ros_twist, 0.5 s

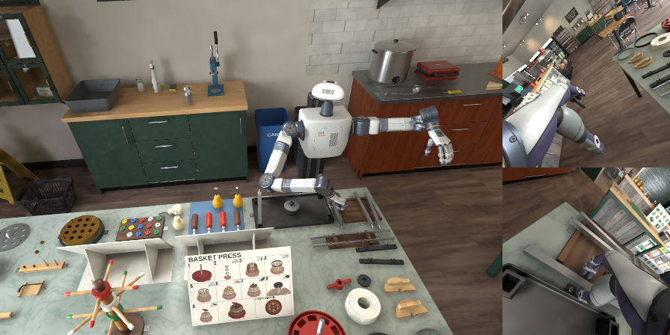R 468 -22 19, 0 0 -100, 3 100 0, 26, tips 15 28 123, 24 69 125, 7 69 125, -10 40 65, -21 39 59. L 500 420 351, 26 2 -97, -96 -8 -26, 96, tips 15 12 123, 21 -106 124, 4 -106 125, -13 -107 122, -28 -104 102. Base. Camera 1623 -580 1274, -78 6 -62, 10 99 -3

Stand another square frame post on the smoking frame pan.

right_twist: {linear: {x: 0.000, y: 0.000, z: -0.001}, angular: {x: 0.00, y: 0.00, z: 0.00}}
right_gripper: {position: 0.021}
right_thumb: {thumb_x: 0.000, thumb_y: 0.002, thumb_z: 0.002}
right_index: {index_x: 0.000, index_y: -0.008, index_z: 0.001}
right_middle: {middle_x: 0.000, middle_y: -0.007, middle_z: 0.002}
right_ring: {ring_x: 0.000, ring_y: 0.000, ring_z: 0.000}
right_little: {little_x: -0.001, little_y: 0.001, little_z: 0.002}
left_twist: {linear: {x: 0.000, y: 0.000, z: 0.000}, angular: {x: 0.00, y: 0.00, z: 0.00}}
left_gripper: {position: 0.096}
left_thumb: {thumb_x: 0.000, thumb_y: 0.000, thumb_z: 0.000}
left_index: {index_x: 0.000, index_y: 0.000, index_z: 0.000}
left_middle: {middle_x: 0.000, middle_y: 0.000, middle_z: 0.000}
left_ring: {ring_x: 0.000, ring_y: 0.000, ring_z: 0.000}
left_little: {little_x: 0.000, little_y: 0.000, little_z: 0.000}
cmd_vel: {linear: {x: 0.000, y: 0.000}, angular: {z: 0.000}}
